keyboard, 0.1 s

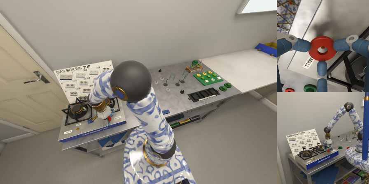R -217 634 274, 0 100 0, -32 0 95, 40, tips 0 -30 132, 25 13 134, -23 12 132. Base. Camera 1596, 0 77 64, 100 0 0

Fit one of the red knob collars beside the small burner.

> x15
